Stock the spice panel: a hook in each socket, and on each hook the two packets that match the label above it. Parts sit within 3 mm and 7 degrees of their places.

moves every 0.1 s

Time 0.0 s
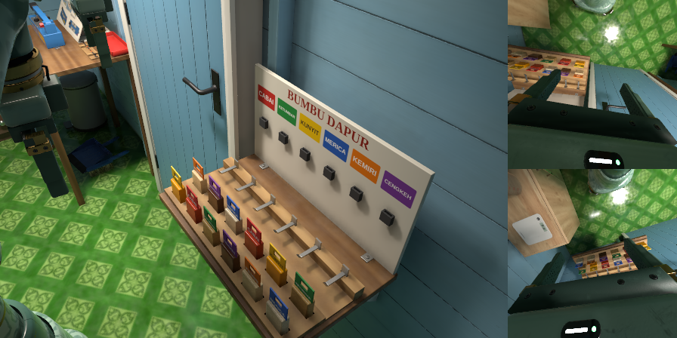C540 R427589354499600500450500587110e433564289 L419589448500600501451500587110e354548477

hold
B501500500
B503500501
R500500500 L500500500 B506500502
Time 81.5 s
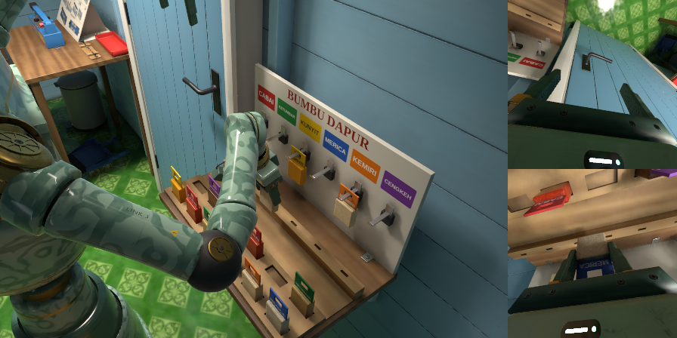C540 R510665421524595518444499583056e482624342 L452588505507597523431488572110e379549509

R546495489500499499500
R540497496
R533499504
R522500506
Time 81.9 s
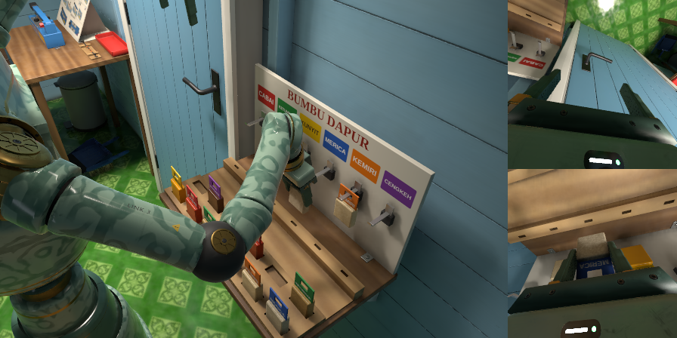C540 R526664420524595518443499582056e483622345 L452588505507597523431488572110e379549509

R512499505
R504500503
hold
hold
hold
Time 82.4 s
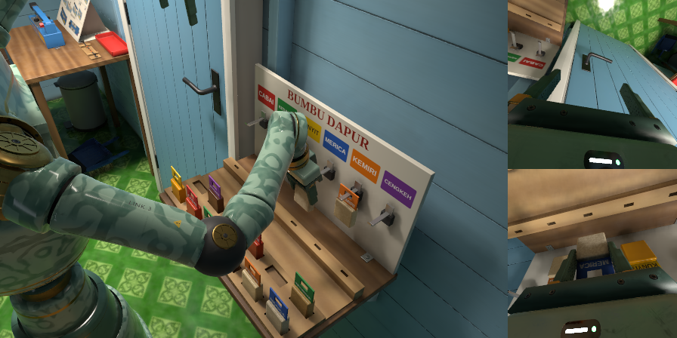C540 R529664422525595518443499582056e484622347 L452588505507597523431488572110e379549509

R505499504
R511499509
R514501511
R515503511
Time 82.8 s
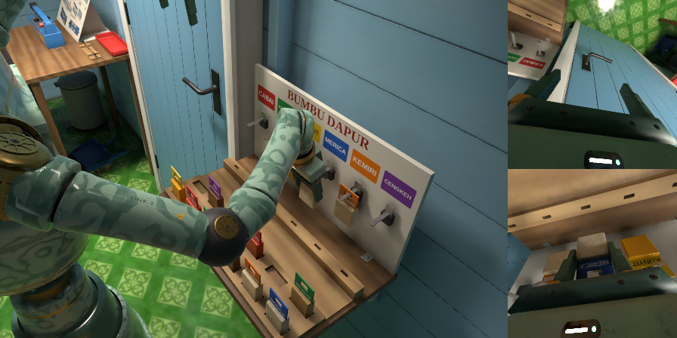C540 R533665425525595518443499582056e484622352 L452588505507597523431488572110e379549509

R515502510501500498500
R513501509502500497500
R509502507
R505502503
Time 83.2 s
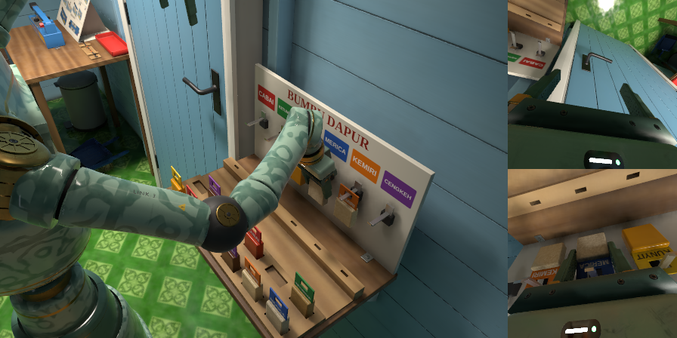C540 R539666429527594520443499582056e484621358 L452588505507597523431488572110e379549509

R501501501
R500500500
hold
hold
R500500500500500500516
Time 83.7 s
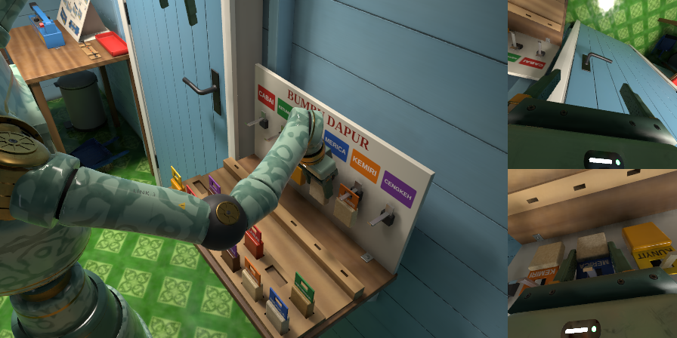C540 R540666429527594520443499582056e484622359 L452588505507597523431488572110e379549509

hold
hold
hold
R498499498
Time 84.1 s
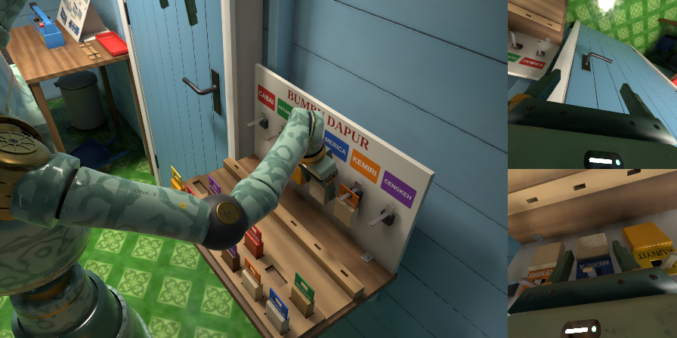C540 R540667429527594520443499582072e484622359 L452588505507597523431488572110e379549509

R491499494
R483499489
R473498481
R465497474
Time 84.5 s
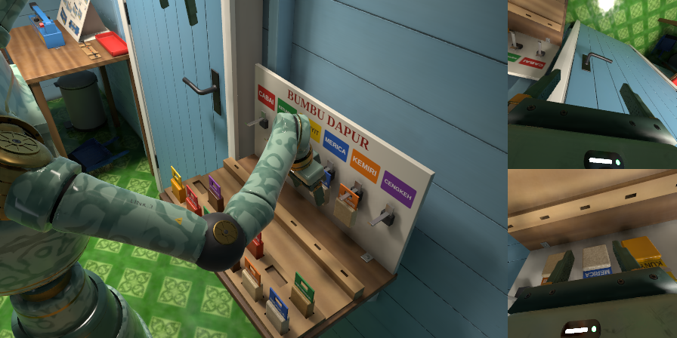C540 R530666423528594520443499582072e483623350 L452588505507597522431488572110e379549509

R460498471
R457500470
R457501470500501502500
R458502471499501503500
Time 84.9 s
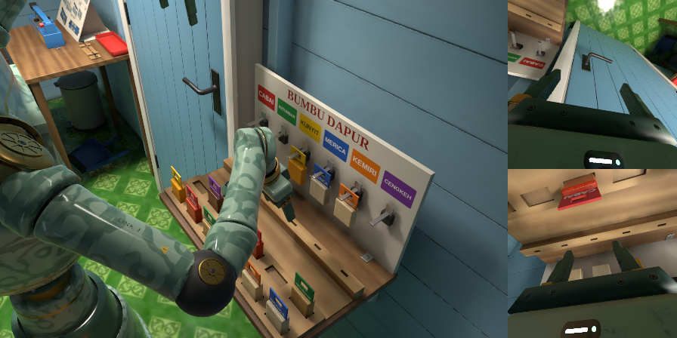C540 R512666410527594520444499583072e480623331 L452588505507597522431488572110e379549509

R461502473
R467502477
R477501484
R486501491500501502500
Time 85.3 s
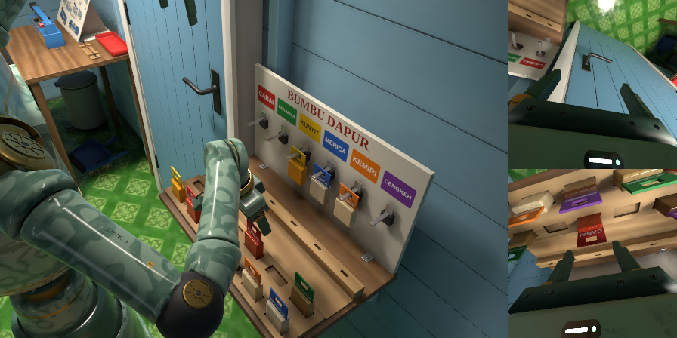C540 R499667401526595519444499583072e477620320 L452588505507597523431488572110e379549509

hold
R498500499
hold
hold
R500507500
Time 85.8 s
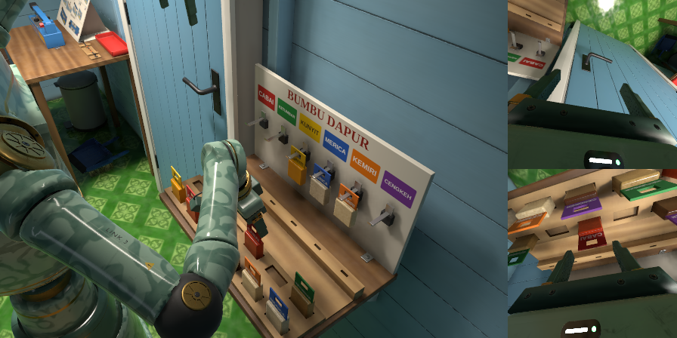C540 R498667401525595519445498583072e476620319 L452588505507597523431488572110e379549509

R500515500
R500523500
R499529500500499499500
R499527500
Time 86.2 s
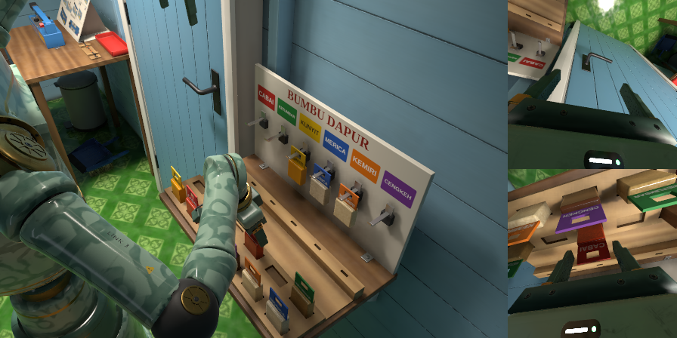C540 R498677401525595519444498583072e474624319 L452588505507597523431488572110e379549509

R499521499
R499514499
R499509500500500500500
hold
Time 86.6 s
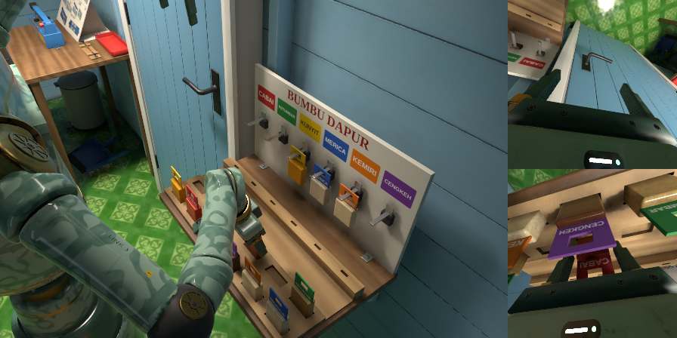C540 R498684401525595519444499583072e473627320 L452588505507597523431488572110e379549509

hold
hold
R500500499500500500479
hold
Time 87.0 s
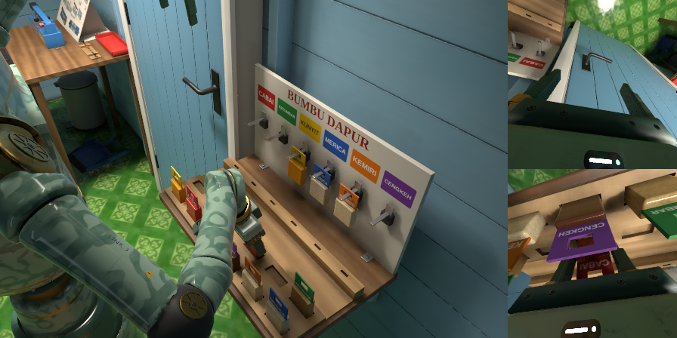C540 R498685401525595519444499583056e473627320 L452588505507597523431488572110e379549509

R500499500
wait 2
R500500500500500500492
hold
R499499500
hold
R500494500
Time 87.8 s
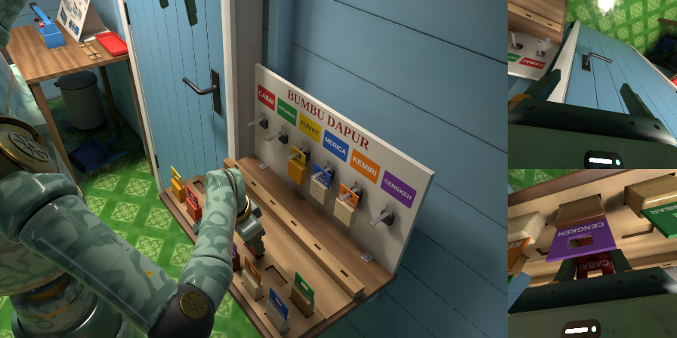C540 R498684401525595519444499583056e473627320 L452588505507597523431488572110e379549509

R500486500
R505476503
R513467510
R516467521
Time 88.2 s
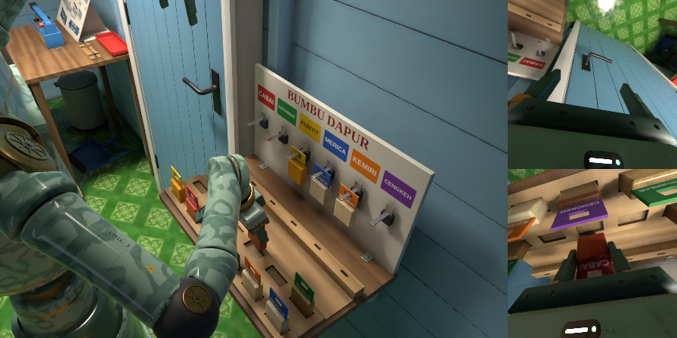C540 R501674403525595519444499583056e476624321 L452588505507597523431488572110e379549509

R513474533
R504482542
R491491546
R483496548
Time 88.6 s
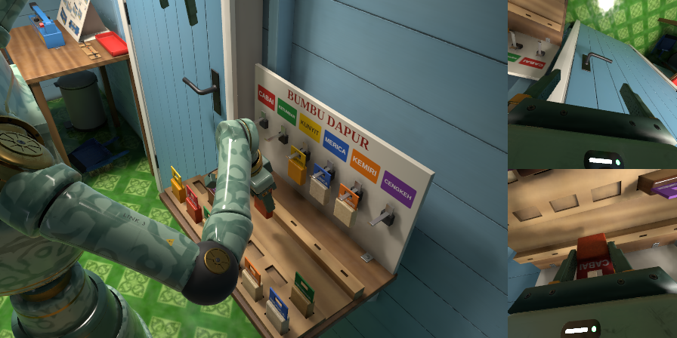C540 R503667420525595518444499583056e481625339 L452588505507597523431488572110e379549509

R481497548
R481497548
R481497548
R481497548
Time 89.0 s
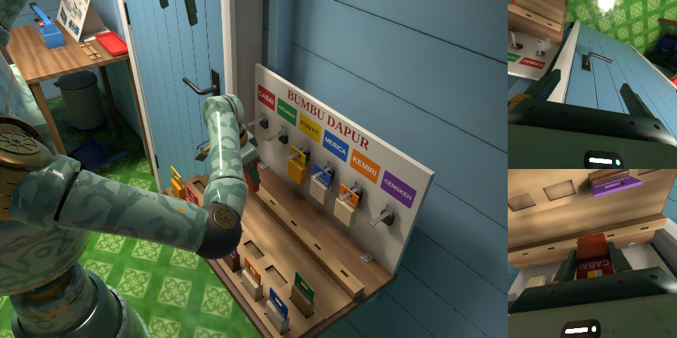C540 R495666442525595518444499583056e481627361 L452588505507597523431488572110e379549509

R481497548501499500500
R481497548
R482497548
R489498544
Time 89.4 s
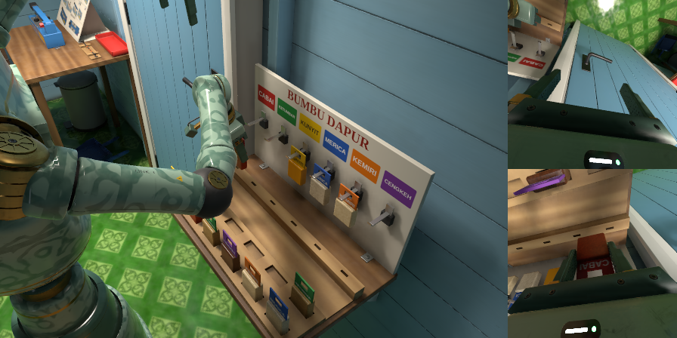C540 R488665461524595518444499583056e476625383 L452588505507597523431488572110e379549509

R500499538501499499500
R508500528
R510500516
R508499506
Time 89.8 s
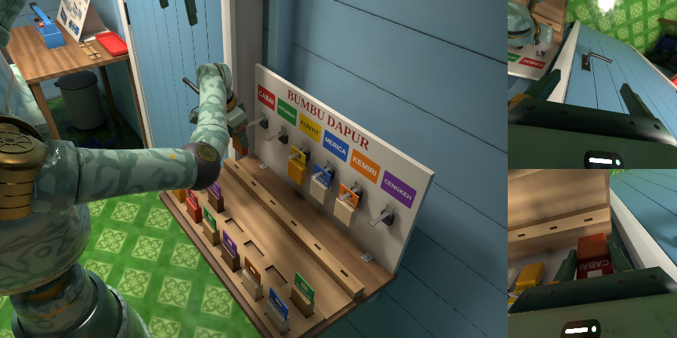C540 R489665477524595518443499582056e471621395 L452588506507597523431488572110e379549509

hold
R501500499
hold
R500500500
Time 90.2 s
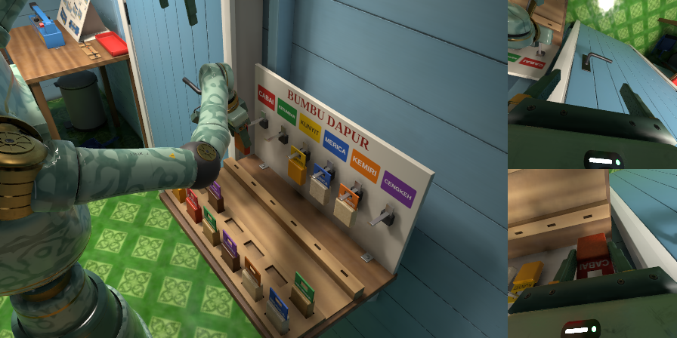C540 R490665477525595519443498582056e471621395 L452588505507597523431488572110e379549509

hold
R503499502
R509499506499501500500
R513500509
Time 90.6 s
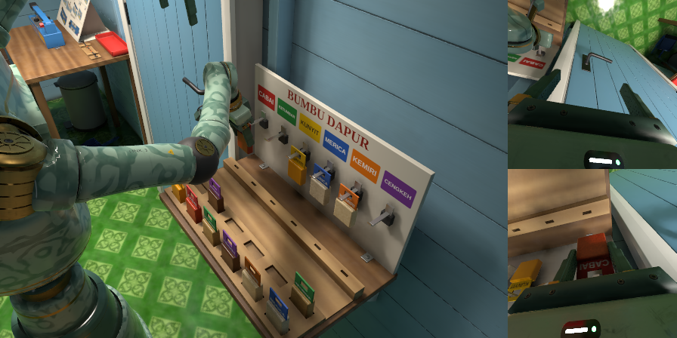C540 R493665479524595518444499583056e470620397 L452588505507597523431488572110e379549509

R514502510500500500500
R515502510
R515501510502500498500
R512501508502500497500
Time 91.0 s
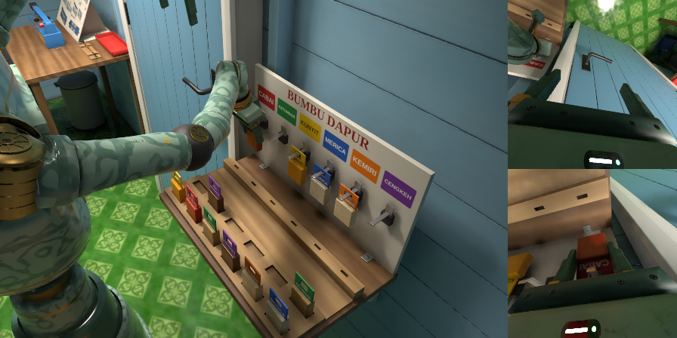C540 R499666483525595519444499583056e467616403 L452588505507597523431488572110e379549509

R507502505
R503502502
hold
R500500500
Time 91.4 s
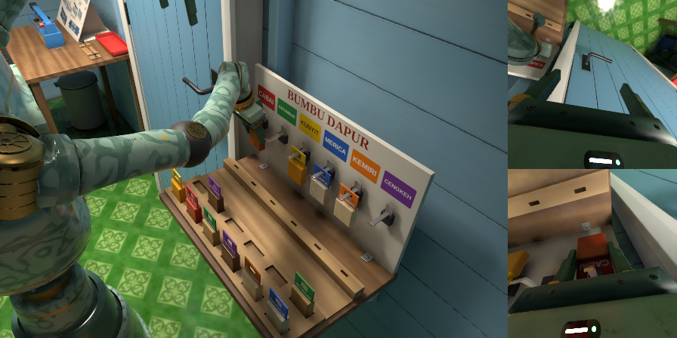C540 R501667485527594520444499583056e466616404 L452588505507597523431488572110e379549509

hold
hold
R499500499500500500516
hold
hold
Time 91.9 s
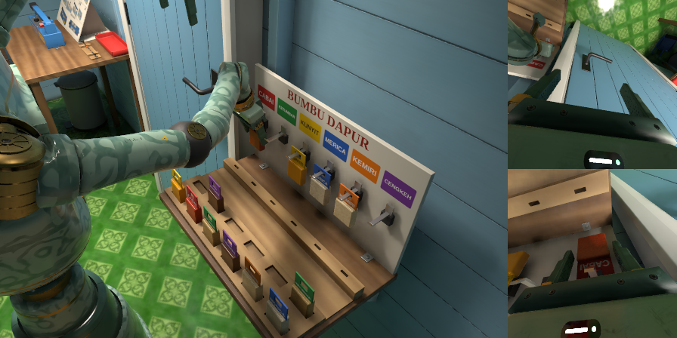C540 R501667485527594520444499583072e466616404 L452588505507597523431488572110e379549509

R500499500
R496499498
R489499493
R480499486
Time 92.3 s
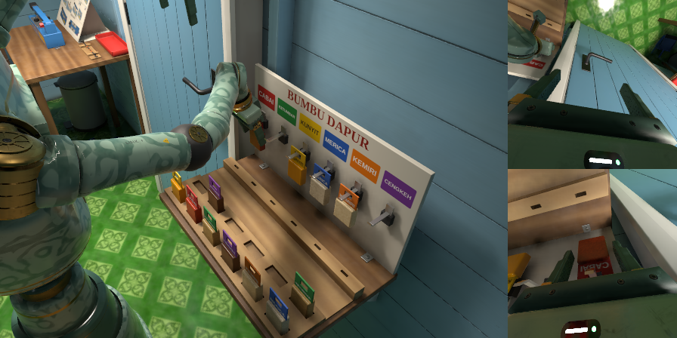C540 R499667483527594520444499583072e467618402 L452588506507597523431488572110e379549509

R471498479
R467498472
R467499467
R472500462
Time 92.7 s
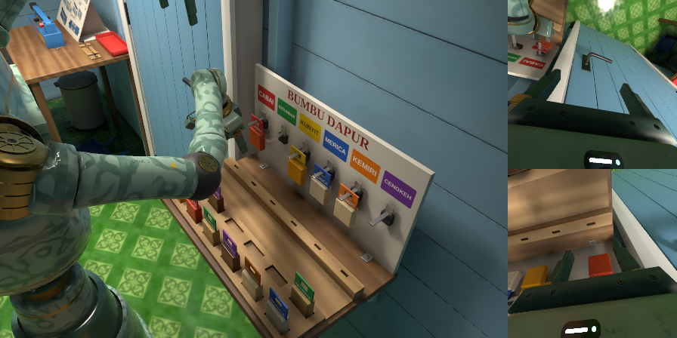C540 R485666472527594520443499582072e472626390 L452588505507597522431488572110e379549509

R479501457499501502500
R484502453
R486502452
R488502456498501502500
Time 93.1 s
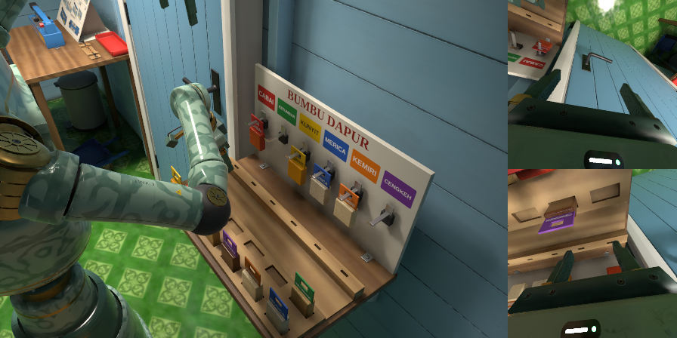C540 R477667452526595520444498583072e477631372 L452588505507597523431488572110e379549509

R490501462
R493501471
R495501482
R497500490
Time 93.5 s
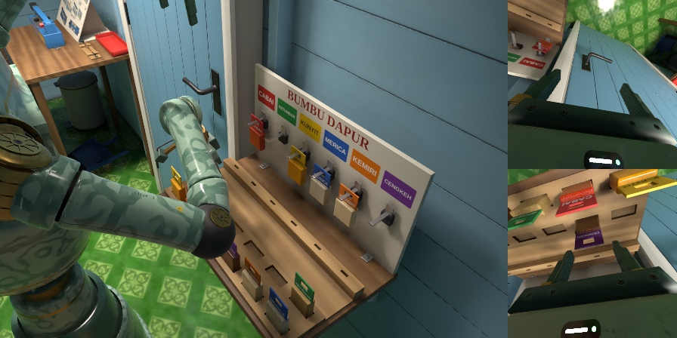C540 R473667439525595518444498583072e479631361 L452588505507597523431488572110e379549509

hold
hold
hold
R500507500
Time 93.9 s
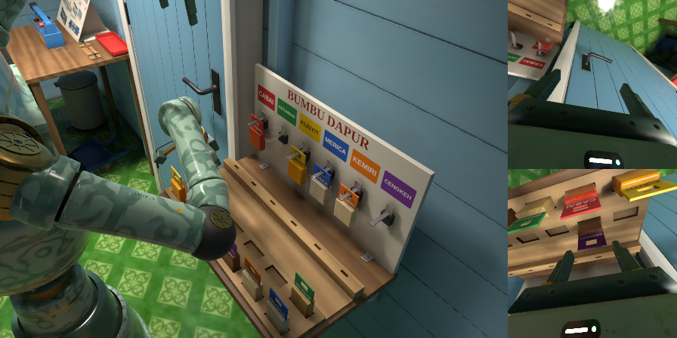C540 R473668438525595518445499583072e479631361 L452588505507597523431488572110e379549509

R500515500
R499523499
R499530499
R499528499
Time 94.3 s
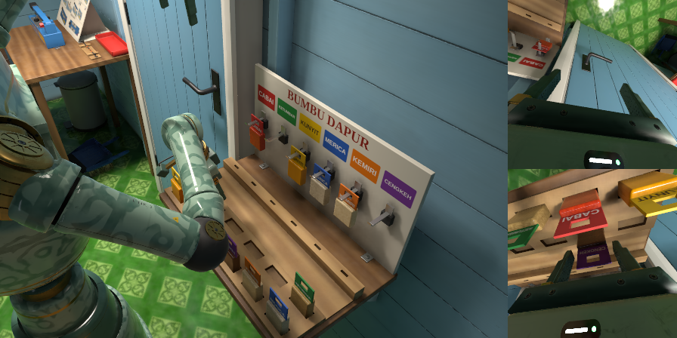C540 R473677438524595517445499583072e476636359 L452588505507597523431488572110e379549509

R500521499
R500513500
R499508500
R499504500
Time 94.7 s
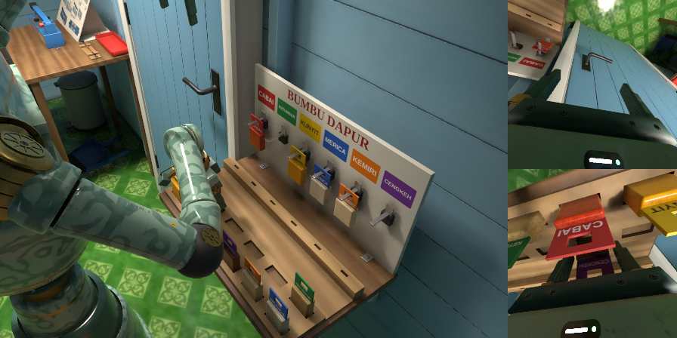C540 R473685438524595518445499583072e474639358 L452588505507597523431488572110e379549509

hold
hold
R500499500500500500479
hold
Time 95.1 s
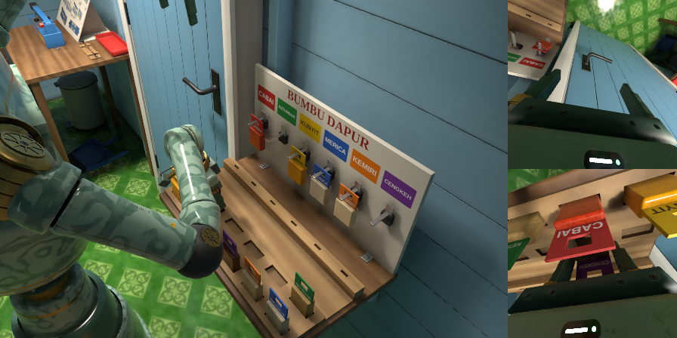C540 R473685438525595518445499583056e473639358 L452588505507597523431488572110e379549509

hold
hold
hold
R500500499500500500492
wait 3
R500490500
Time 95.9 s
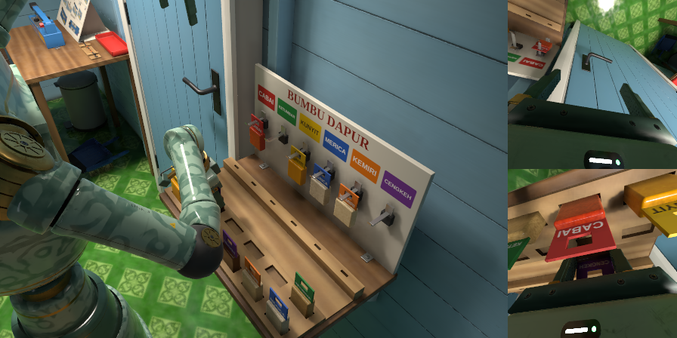C540 R473685438524595518445499583056e474639358 L452588505507597523431488572110e379549509

R501480501
R508471506
R518466510
R530470506
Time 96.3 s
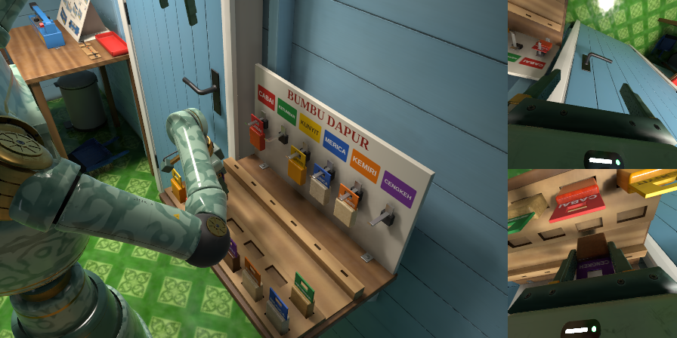C540 R477673440525595518445499583056e477633361 L452588505507597523431488572110e379549509

R538478496
R539487481
R538494469
R537498464
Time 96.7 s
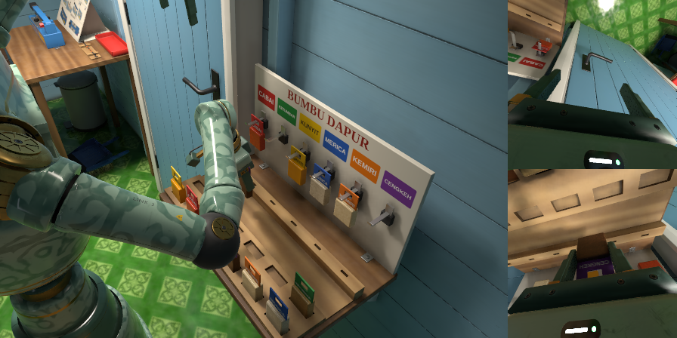C540 R492667435524595518445499583056e481628352 L452588505507597523431488572110e379549509

R537498464
R537498464
R536498464
R536498464500499500500
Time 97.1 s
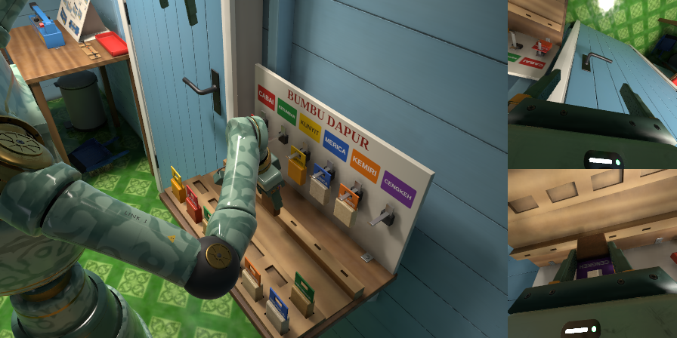C540 R510666417525595518444498583056e481624337 L452588505507597523431488572110e379549509

R536498464
R537498464499500499500
R537497465e496495483
R536497465
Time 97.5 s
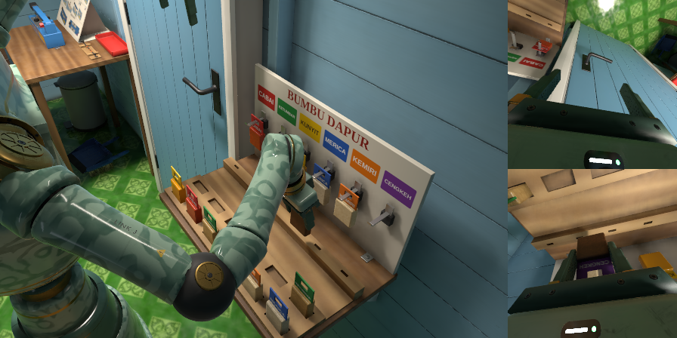C540 R525665403525595518444499583056e480621328 L452588505507597523431488572110e379549509

R536498464500500500500
R536498465
R536498468
R535499480
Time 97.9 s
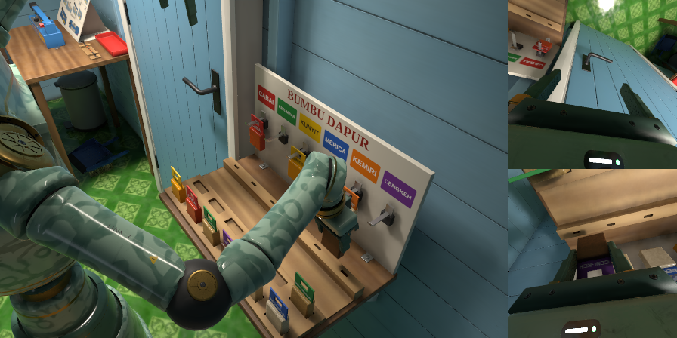C540 R541665388525595519443498582056e479618324 L452588505507597523431488572110e379549509

R533499493
R523500502499500499500
R512500505
R504499504
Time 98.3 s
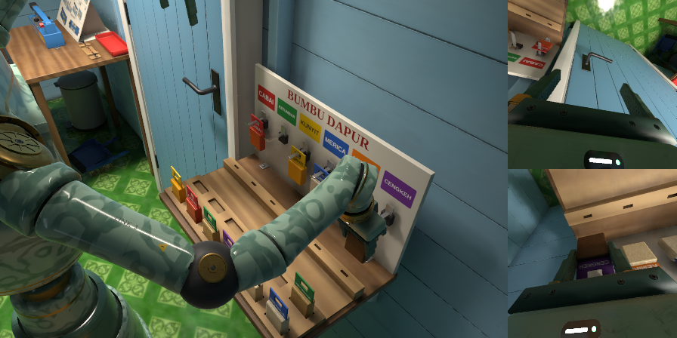C540 R554665385525595518443499582056e482618332 L452588506507597523431488572110e379549509

R501499502
hold
hold
R505499504
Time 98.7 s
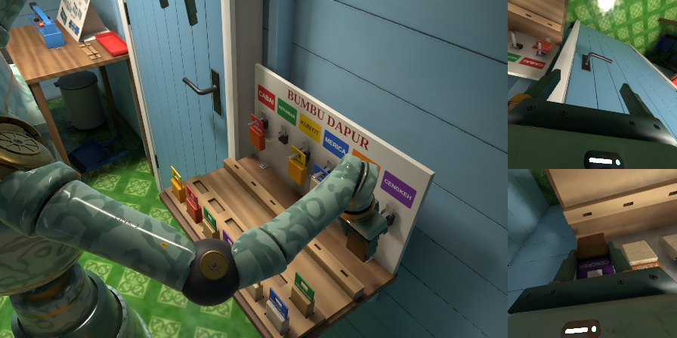C540 R555665385526595518443499582056e482618333 L452588505507597523431488572110e379549509

R512499508500499500500
R514501511
R514503511
R515502510501500498500
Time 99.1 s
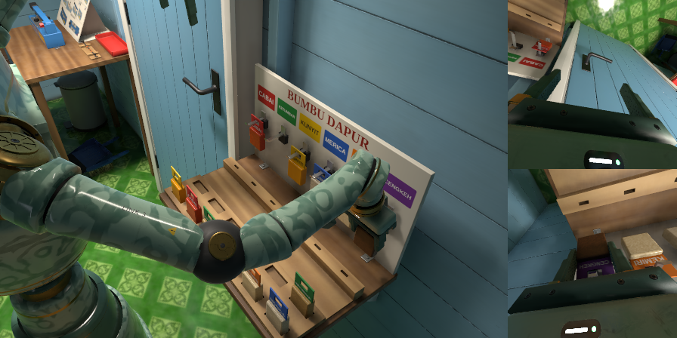C540 R561665389525595519443499582056e485617342 L452588505507597523431488572110e379549509

R513501510502500497500
R509501507
R505502504
R502502501
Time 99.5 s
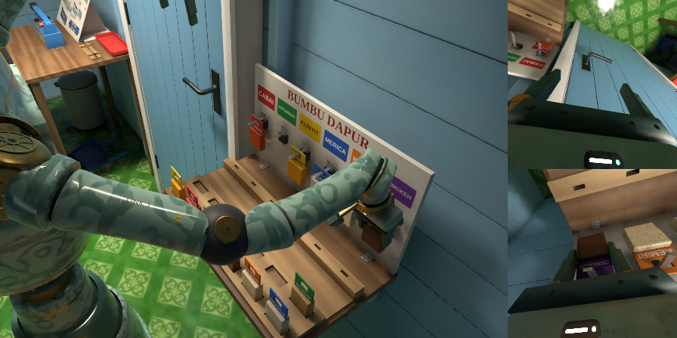C540 R565666392527594520443499582056e486616348 L452588505507597523431488572110e379549509

hold
hold
R499500500500500500516
hold
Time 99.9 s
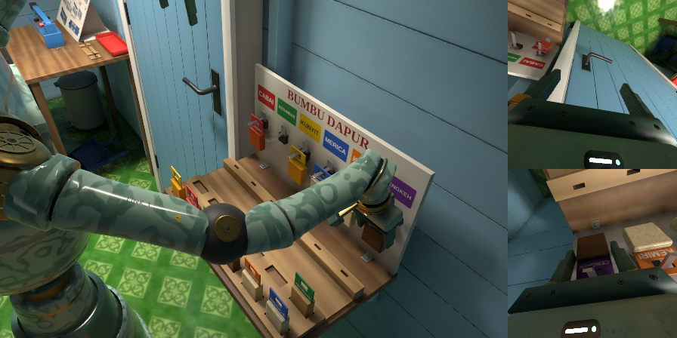C540 R565667393528594520443499582072e486616348 L452588505507597523431488572110e379549509

hold
hold
R496499497
R489499491
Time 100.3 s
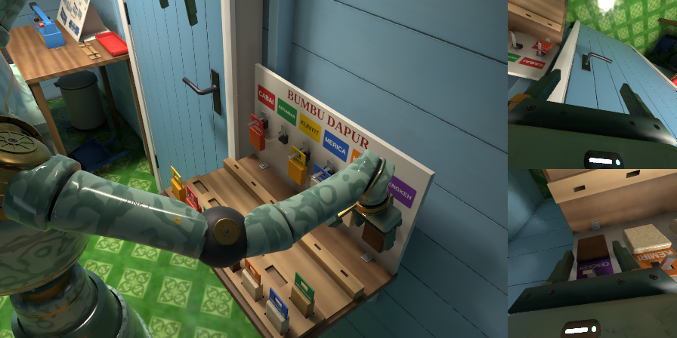C540 R564667392528594520443499582072e486617347 L452588506507597523431488572110e379549509

R479499483
R468498476
R461498472
R457498470
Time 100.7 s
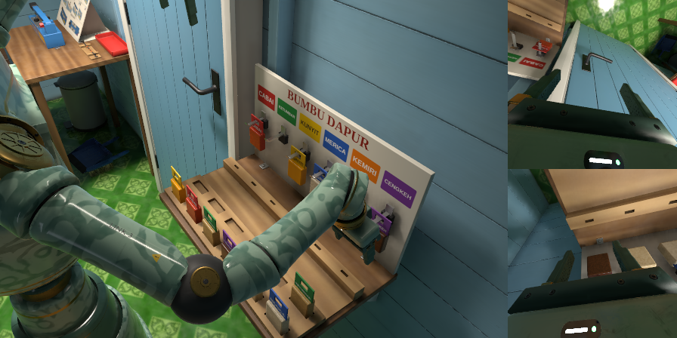C540 R549666381528594520443500582072e480619327 L452588505507597523431488572110e379549509

R456499470500501502500
R456501469
R459501471
R464501474500500502500
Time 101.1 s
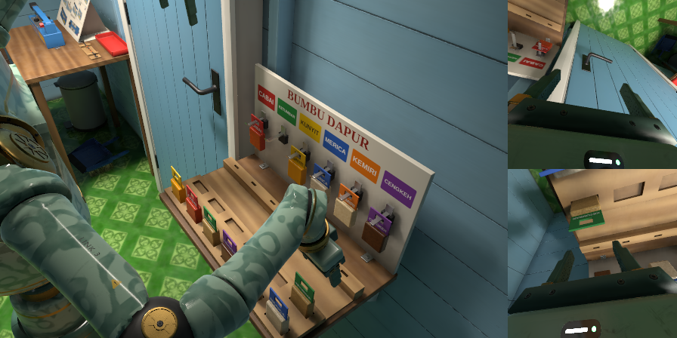C540 R531667369527594519444500583072e470611305 L452588505507597523431488572110e379549509

R472501480
R482500488
R490500494
R496500497500500501500
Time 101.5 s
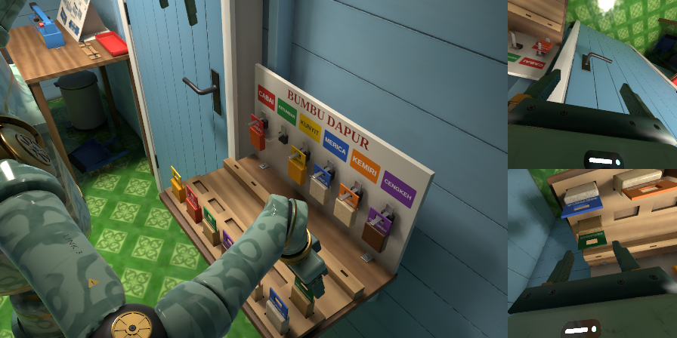C540 R524667364526595519444499583072e466603297 L452588505507597523431488572110e379549509

hold
hold
hold
R499506500
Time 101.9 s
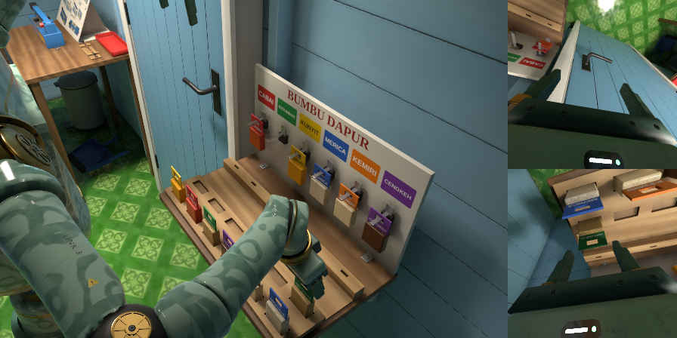C540 R524667364526595519444499583072e466603297 L452588505507597523431488572110e379549509

R499514500
R499524500
R499530500
R500527500500501500500
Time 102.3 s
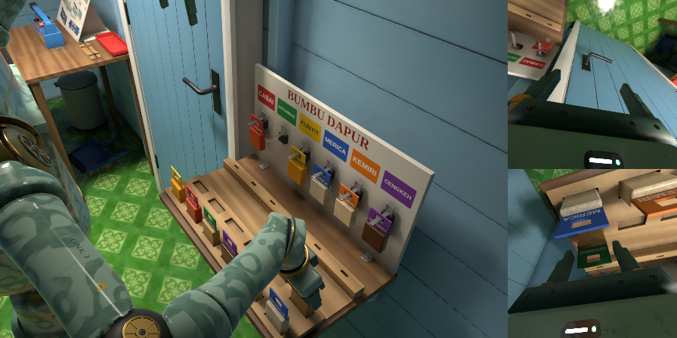C540 R524678364525595519444498583072e466607299 L452588505507597523431488572110e379549509

R499521500
R499514500
R499508500
hold
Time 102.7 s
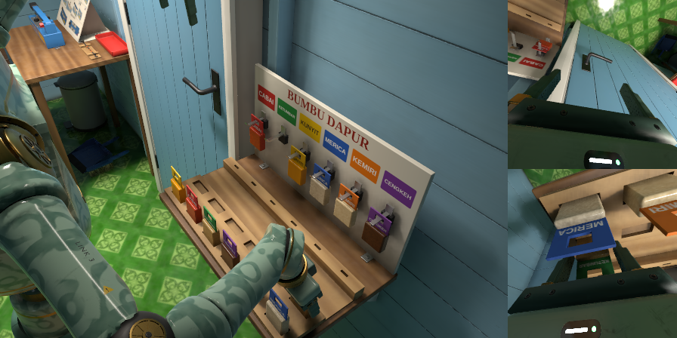C540 R523684364525595519445498583072e466611300 L452588505507597523431488572110e379549509

R500501500
hold
R499499500500500500479
hold
